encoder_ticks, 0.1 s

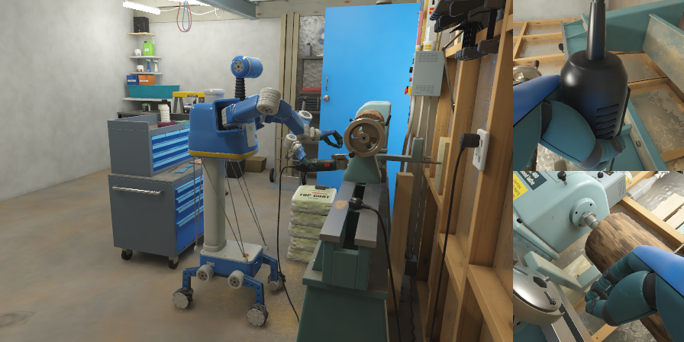R joints 102 60 -111 120 -14 -43 117, 625 -17 1042, 61 29 -74, 56 50 66, 0, tips 15 44 123, 22 54 125, 4 50 125. L joints 67 57 -92 136 -6 -57 33, 489 31 902, 78 7 -62, -16 98 -9, 37, tips 25 -26 123, 19 -76 126, 9 -79 125. Torso joints 586. Base. Camera 837 -1998 1373, -31 92 -24, 95 32 1
3207,2728,788,3408,1890,1564,3380,0,15,44,123,22,54,125,4,50,125,2808,2696,996,3595,1980,1403,2418,37,25,-26,123,19,-76,126,9,-79,125,586,0,0,2048

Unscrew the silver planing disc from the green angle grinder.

3208,2730,788,3413,1889,1560,3379,0,14,46,122,21,52,125,4,50,125,2802,2691,994,3606,1950,1377,2409,22,21,-63,106,20,-64,125,4,-61,120,586,0,0,2048
